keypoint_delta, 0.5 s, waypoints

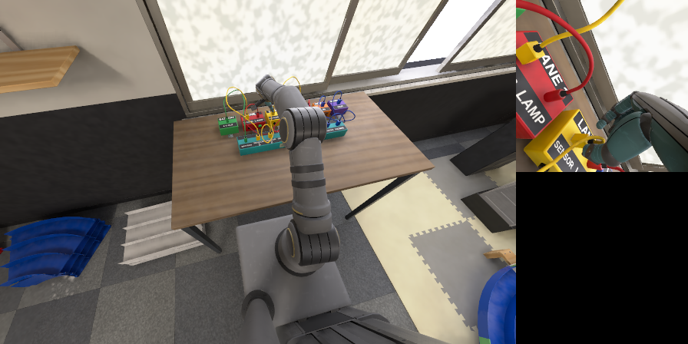R 63 535 702, 37 92 11, -24 -2 97, 16, tips 13 19 105, 13 59 105, 5 37 65. Base. Camera 625, 0 85 53, 100 0 0

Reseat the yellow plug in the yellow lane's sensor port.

R493482498498501505500501496t500500500i500500500m500500498 B500500500
